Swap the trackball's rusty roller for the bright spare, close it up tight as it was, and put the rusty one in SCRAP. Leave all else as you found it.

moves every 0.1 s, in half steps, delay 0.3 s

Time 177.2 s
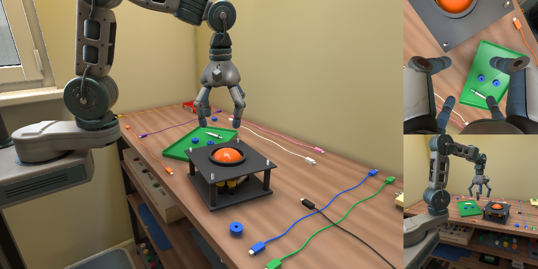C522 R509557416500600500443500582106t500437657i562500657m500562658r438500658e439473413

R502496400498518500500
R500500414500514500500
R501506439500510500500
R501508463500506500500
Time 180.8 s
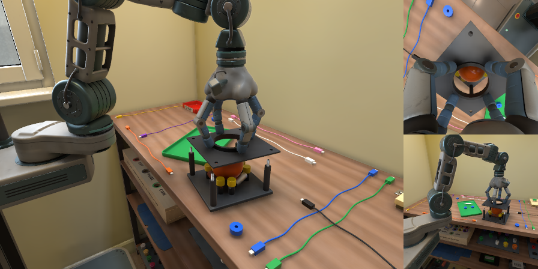C522 R511557380500600500463500593083t500450657i551500657m500551657r449500657e444475398

R556500569500492500500
R556500569500492500500
R556500569500494498500
R553504567500494498500
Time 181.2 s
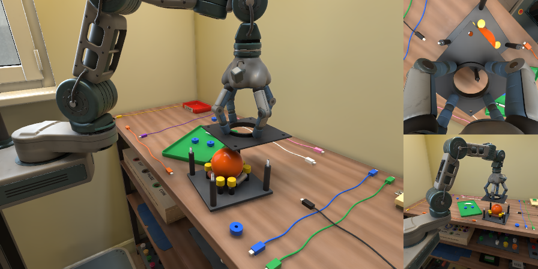C522 R523554394500600500458500591083t500450657i551500657m500551657r449500657e452479403

R546518559500494500500
R537536544500496500500
R521552525
R508562509502498498500
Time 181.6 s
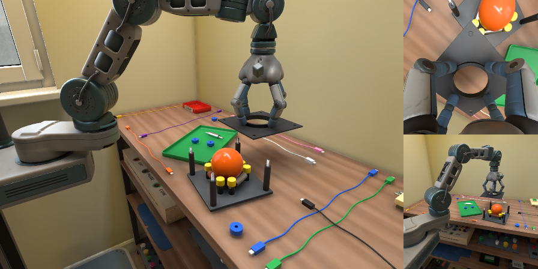C522 R534554408500600500454500589083t500450657i551500657m500551657r449500657e462485410

R500564500
R499564496
R498560498
R498554500
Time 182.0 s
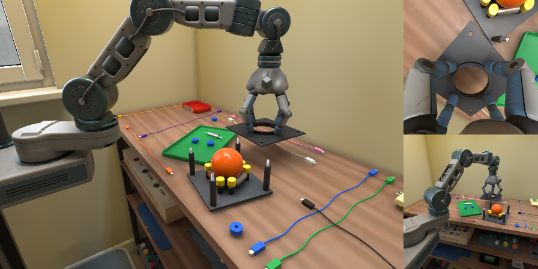C522 R539564415499600500451500587083t500450657i551500657m500551657r449500657e468490413

R500540500
R500528500
R500518500
R498514500
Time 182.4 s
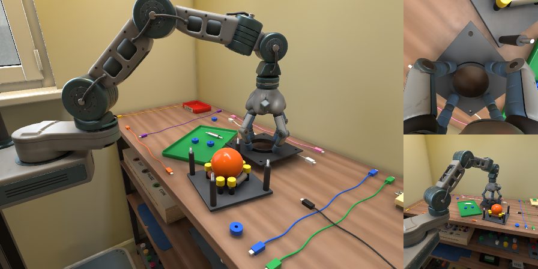C522 R539577414500600500451500587083t500450657i551500657m500551657r449500657e470492413

R500510500
hold
hold
Rt500505499i492500499m499491499r509500499
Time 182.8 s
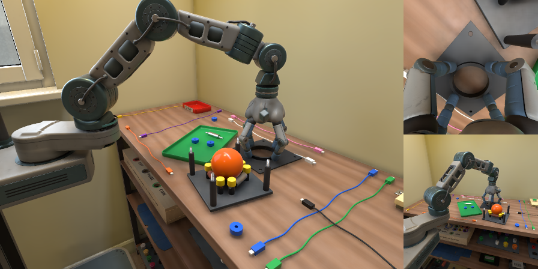C522 R539582415500600500451500587083t500450657i551500657m500551657r449500657e471493413

Rt500502500i497500500m500497500r503500500
Rt500499500i501500500m500501500r499500500
Rt500497500i503500500m500503500r497500500
Rt500495500i505500500m500505500r495500500
Rt500494500i506500500m500506500r494500500
Rt500494500m500503500
Ri504500500r496500500
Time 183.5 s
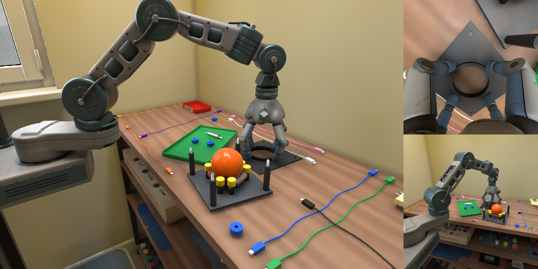C522 R539583415500600500451500587087t500447657i553500657m500554657r446500658e471493413

R500498500t500497500r497500500
R500488500t500499500
R500476500i500500501r499500500
R500458500t500504500i494500500m500494500r506500500
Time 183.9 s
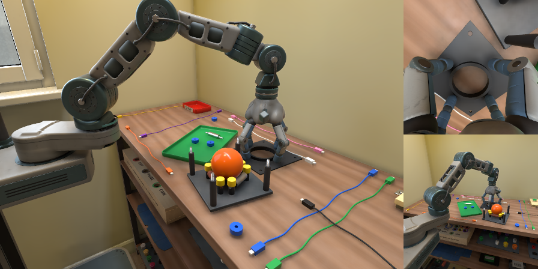C522 R539583415500600500451500587097t500441657i558500657m500558658r441500657e471493413

R498440498t500501500i499500500m500499500r501500500
R492420489t500504500i494500500m500495500r506500500
R484406479t500500501i502500500m500503500r499500500
R468408459t500499500i502500500r499500500
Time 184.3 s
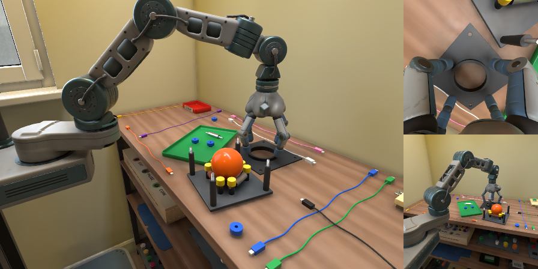C522 R539576414500600500451500587094t500442657i556500658m500555658r442500658e470492413

R453420444t500499500m500503500
R439446426
R431470415
R428494410
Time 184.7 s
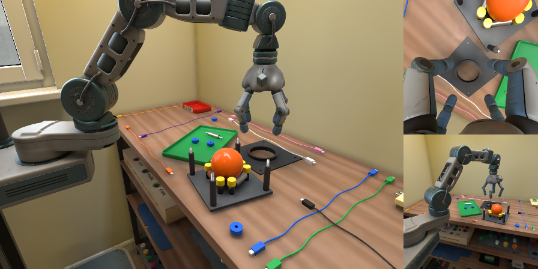C522 R534558408500600500451500587095t500442658i557500658m500557658r443500658e464486410

R428510412
R436520420
R447522435
R463520456
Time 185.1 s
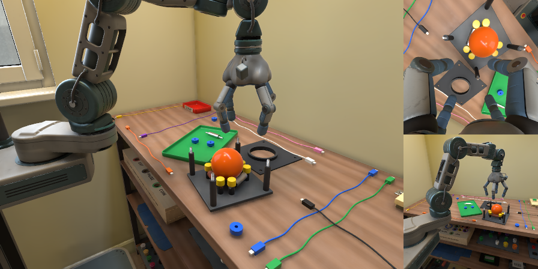C522 R520553391501600501451500587095t500442658i557500658m500557658r442500658e450478402

R477516474
R490508488
hold
hold
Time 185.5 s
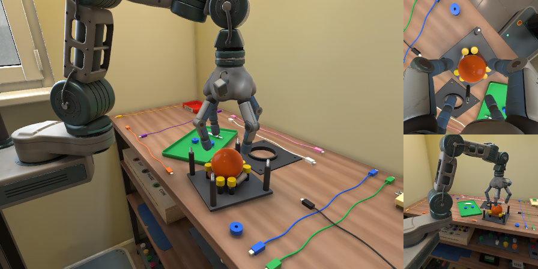C522 R510557378500600501451500587095t500442658i557500658m500557658r442500658e442475397

hold
hold
R500508500
R500518500
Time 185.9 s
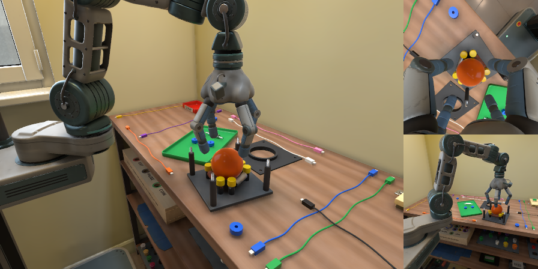C522 R509558377500600500451500587095t500442658i557500658m500557658r442500658e442475396

R500530500
R500540502
R500544502
R500542502
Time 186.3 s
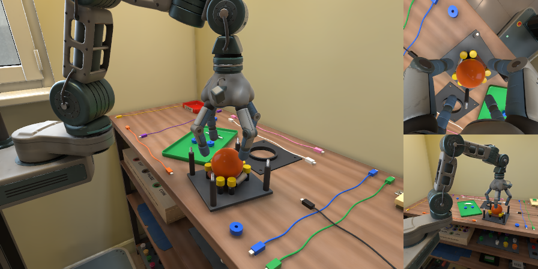C522 R509559377500600500451500587095t500442658i557500658m500557658r442500658e442475396

R500534500
R500524500
hold
hold
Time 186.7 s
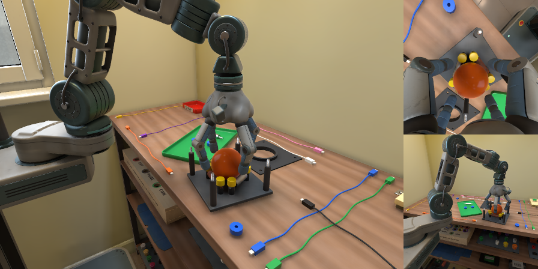C522 R509569378500600500451500587095t500442658i557500658m500557658r442500658e445476395

hold
Rt500512500i488500500m500488500r512500500
hold
Rt500512500i488500500m500488500r512500500
Rt500501500i498500500m500498500r502500500
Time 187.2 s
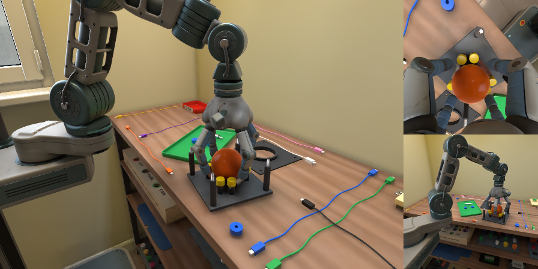C522 R509571378500600500451500587095t500442658i557500658m500557658r442500658e446477395

Rt500505498i493500498m500493498r507500498
Rt500510497i484500496m500485496r515500496
Rt500515496i477500494m500478494r522500494
R500500500i478500494m500479494
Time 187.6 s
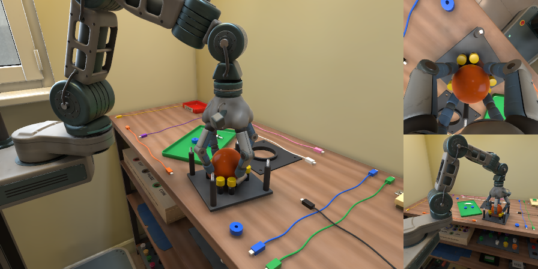C522 R509571378500600500451500587072t500454657i546500657m500545657r455500657e446477395

R500494500r520500495
R500482500
R500464500r519500494
R500446502
R511430514
R529420535
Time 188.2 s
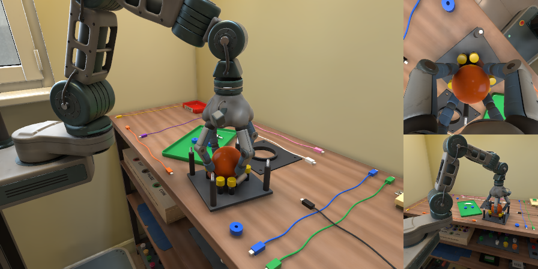C522 R509569378500600500451500587070t500455657i545500657m500544657r456500657e445476395

R548430558
R561452578
R569480587
R572502590
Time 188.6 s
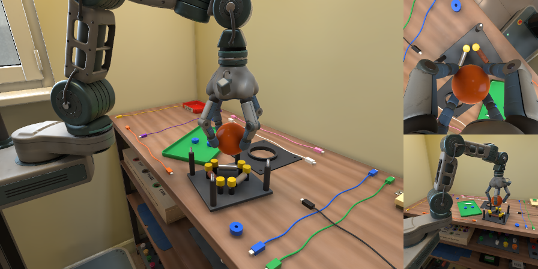C522 R513555382500600500452500587070t500455657i545500657m500544657r456500657e444475397

R571524586
R568542583
R556558569
R540568549500500498500
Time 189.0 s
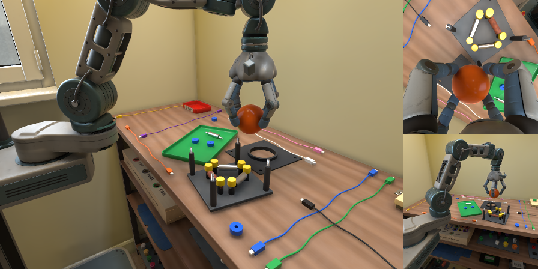C522 R528552400499600500451500587070t500455657i545500657m500544657r456500657e455480404

R524562528
R510544512
R503524504
hold
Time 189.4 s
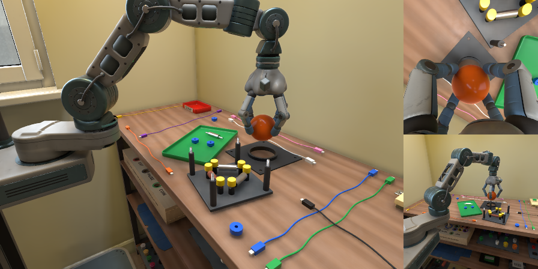C522 R539565414499600500451500587070t500455657i545500657m500544657r456500657e467489412

hold
hold
hold
R500506498
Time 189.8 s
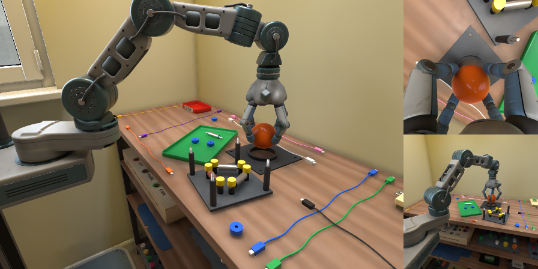C522 R539570415500600500451500587070t500455657i545500657m500544657r456500657e469490413

R500514500
R500520500
R500522500
R498522500
R500516500
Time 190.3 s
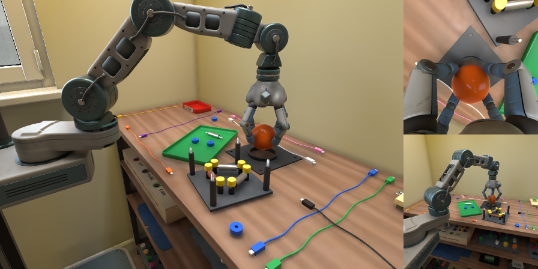C522 R539572414500600500451500587070t500455657i545500657m500544657r456500657e469491412

R500508500
hold
hold
hold
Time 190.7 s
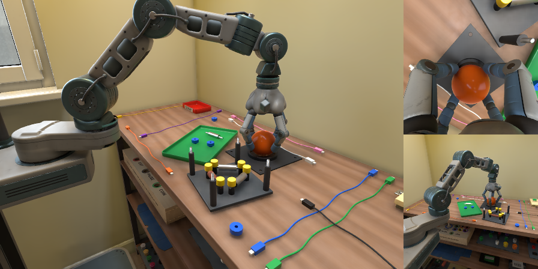C522 R539576415500600500451500587070t500455657i545500657m500544657r456500657e470492413

R498500500t500507499i489500498m500489498r510500498
Rt500500501i499500500m500501500r499500500
Rt500498500i502500500m500502500r498500500
Rt500496500i504500500m500504500r496500500
R500500500t500490500i510500500m500511500r489500500
Rt500489500i511500500m500511500r489500500
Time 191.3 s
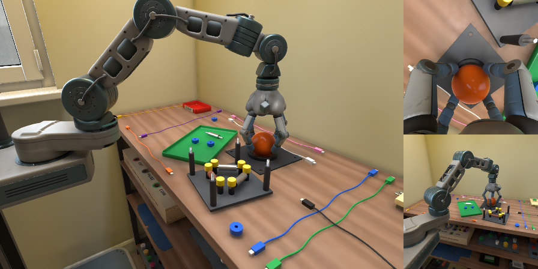C522 R539577414500600500451500587072t500454657i546500658m500545657r455500657e470492413

Rt500493500i507500500m500508500r492500500
Rt500498500m500503500
hold
hold
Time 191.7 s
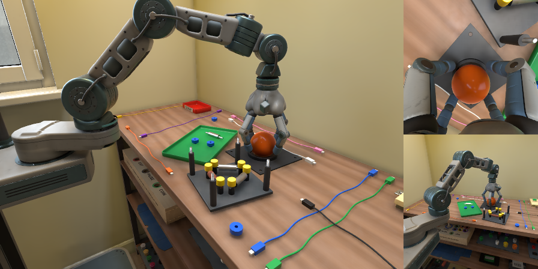C522 R539577415500600500451500587090t500445657i554500658m500554657r446500657e470492413

R500494500
R500484500
R500474500
R500468500
R500464500
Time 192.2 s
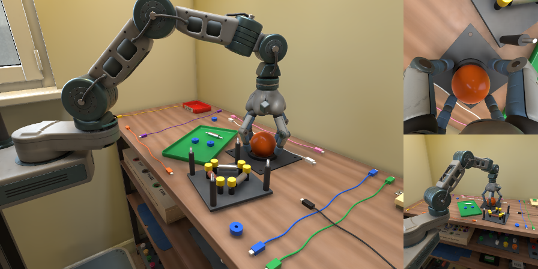C522 R539577414500600500451500587095t500443657i557500658m500557657r443500657e470492413

R500462500
R495460495500504500500
R490458488500510500500
R481458475500518500500
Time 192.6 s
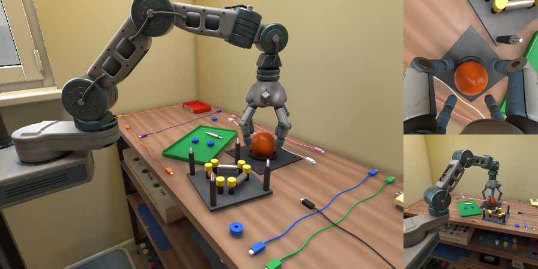C522 R540571414500600500451500587095t500443657i557500658m500557657r443500657e469490413

R472464460500528502500
R470476459500528502500
R478488468500522500500
R486496482500514500500
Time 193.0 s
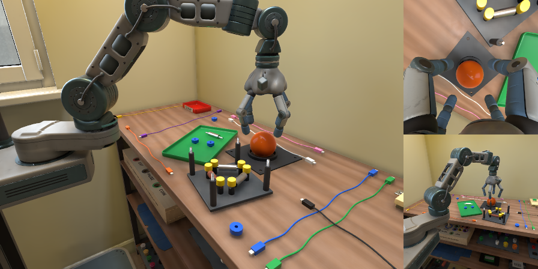C522 R537561412501600500458500591095t500443657i557500658m500557657r443500657e465487411

hold
hold
hold
Ri501500500m500501500
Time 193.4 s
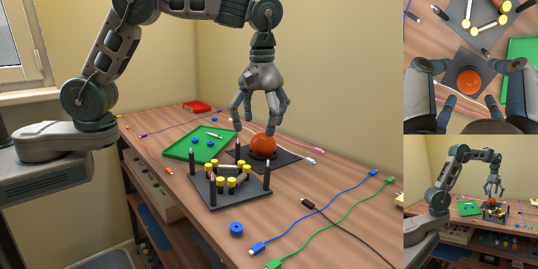C522 R533558405501600500473500596095t500443657i557500658m500557657r443500657e461484408

Rt500494501i510500501m500506501r489500501
Rt500483503i534500499m500517503r468500499
Rt500475502i549500492m500528501r452500493
Rt500472499i551500482m500529499r447500481
Rt500481497i531500486m500520497r465500483
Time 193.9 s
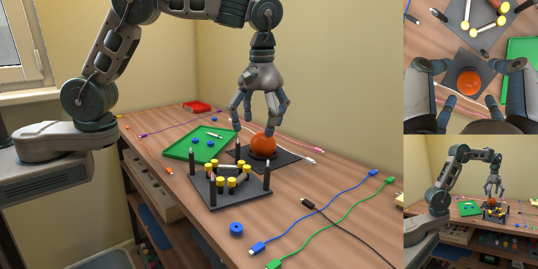C522 R532558405500600500474500597098t500441658i559500658m500559658r440500658e461484408

Ri517500489r480500487
Ri509500493m500504499r491500493
Ri506500494
R498498498t500506500m500494500
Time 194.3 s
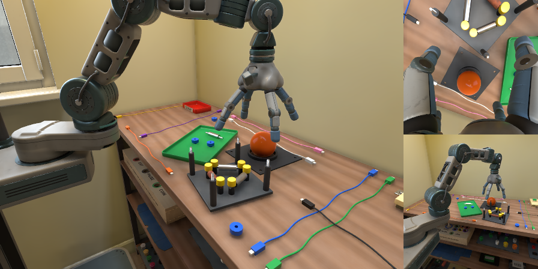C522 R532558405500600500474500597160t500409658i614500646m500589659r385500645e461484408

R495496493498506498500t500512500m500488500
R489494484498512498500t500512500m500488500
R481490475497518496500t500511500m500489500
R475490466497524494500t500512500m500489500
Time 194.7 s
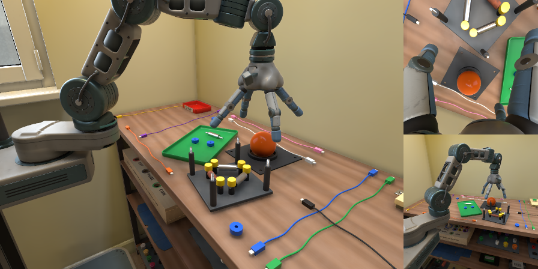C522 R532558405500600500474500597160t500407657i623500639m500593657r376500638e461484408

R471490465497526494500t500512500m500489500
R471490465497526494500t500511500m500489500
R473492462497526494500t500512500m500489500
R473492464497526494500t500512500m500489500
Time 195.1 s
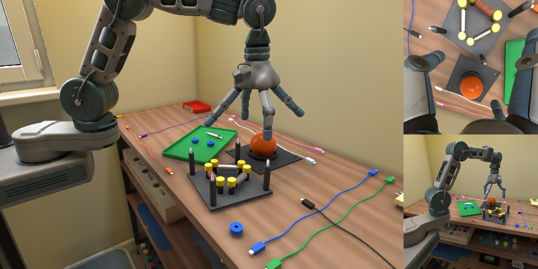C522 R529556400503600498486502599133t500425658i624500638m500577658r376500638e456481408

R471494465497528494500t500512500m500489500
R471494465497528493500t500512500m500489500e469486506
R473496462497526493500t500512500m500489500
R473496464497526494500t500512500m500488500
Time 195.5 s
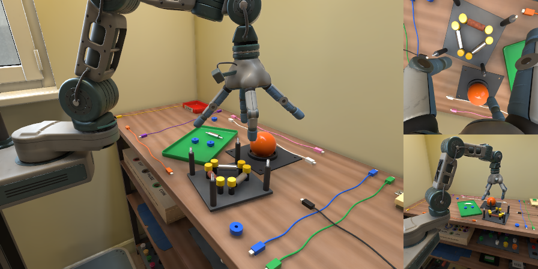C522 R523555392507600495506504600104t500440658i624500638m500563658r376500638e449477406

R473498462497526494500t500512500m500488500
R471498463499526492500t500513500m500487500
R471500465499526492500t500513500m500487500
R473502464499526492500t500513500m500487500
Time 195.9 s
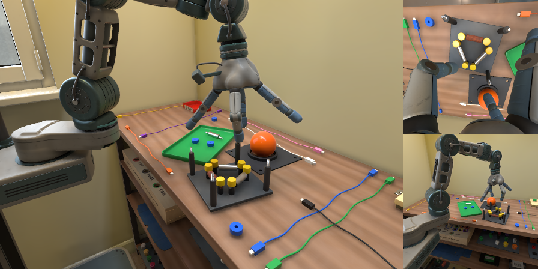C522 R518554385510599492523505597079t500454658i624500638m500552658r376500638e442474407

R473506464499526492500t500506500m500486500
R473508464500526492500t500503499m500490499
R473514464500524492500t500506498i499500500m500493497r501500501
R476522468500522492500t500503500i500500499m500495500r501500500
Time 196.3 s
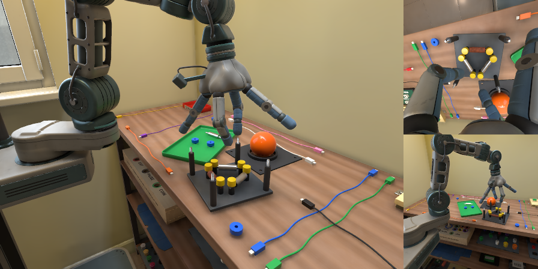C522 R511554376514598488544504590044t500472658i624500638m500535658r376500638e436473406

R481530477499518494500t500503499i499500501m500493498r501500501
R487536484499512496500t500507496i497500503m500486494r505500504
R495542493t500502499i501500500m500498499r499500500
R497544496t500497502m500504502
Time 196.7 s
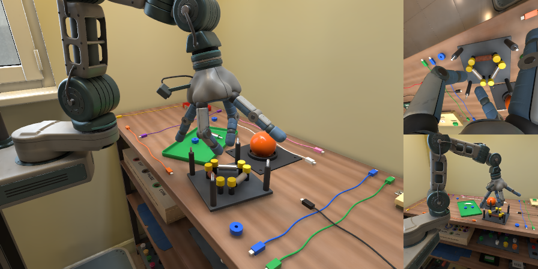C522 R506557369518597485560501580027t500478657i623500639m500524657r376500639e431472406

R500538500m500507504
R500528500
R498516500
hold
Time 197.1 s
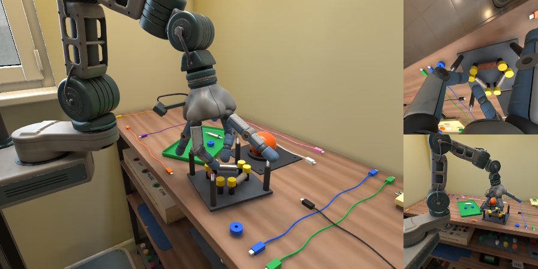C522 R504565367519597484564500577019t500481656i623500639m500518655r377500639e432472405

hold
hold
R502506500
R500514500
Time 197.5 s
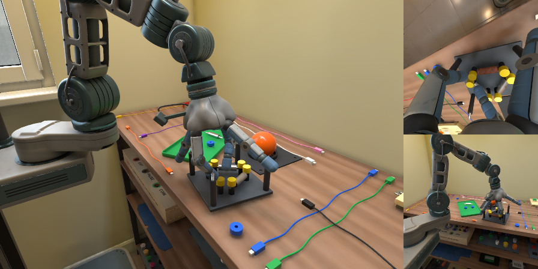C522 R504569367519597484564500577025t500478657i624500638m500522657r376500638e434472404

R500520500
R500522500
R500520500
R500516500
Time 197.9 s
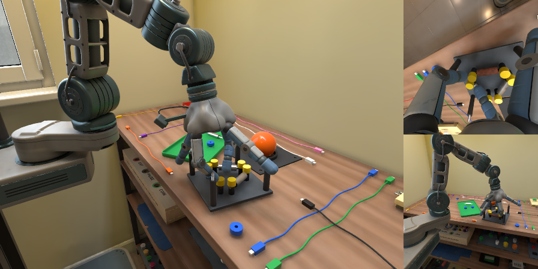C522 R504571367519597484564500577025t500478657i624500638m500522657r376500638e434473404

R498510500
hold
R500500500
hold
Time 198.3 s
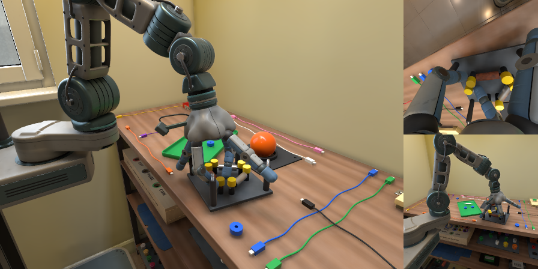C522 R504575367519597484564500577025t500478657i624500638m500522657r376500638e437473403

Rt500505500m500495500
hold
Rt500505500m500495500
Rt500505500m500495500
Rt500505497m500491496
Rt500517489i497500503m500473483r503500503
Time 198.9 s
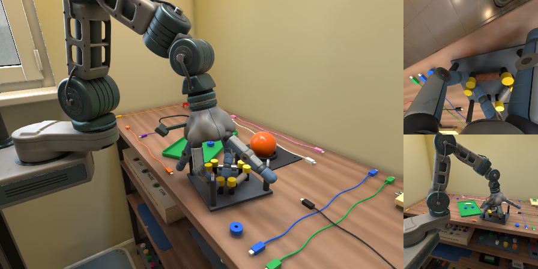C522 R504575367519597484564500577019t500481657i624500638m500519657r376500638e437473403

Rt500528480i494500506m500459466r506500505
Rt500531478i493500506m500455461r507500506
Ri492500506r507500505
R500496500505500495500i493500505r507500505
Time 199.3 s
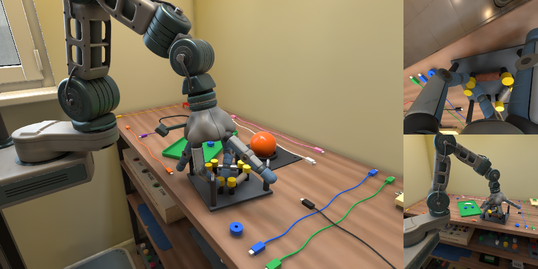C522 R504576367519597484564500577012t500484656i623500639m500516657r377500640e437473403

R498496498512498490500i493500505r507500505
R498494498514498487500i493500505r507500505
R498492498514498487500t500529479i493500505r507500505
R498498498514498489500i493500504m500456461r507500504
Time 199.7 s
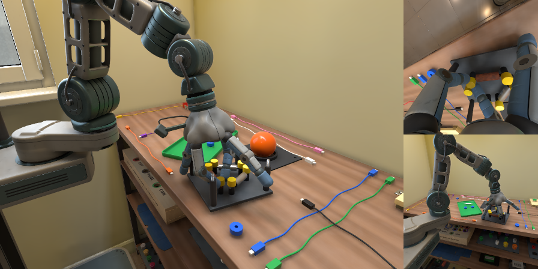C522 R504576367521597487564497577011t500485656i614500647m500515657r386500646e436473402

R500498498515498491500i495500503r507500504
R500498500509498494500
Rt500529480i496500502r505500503
hold
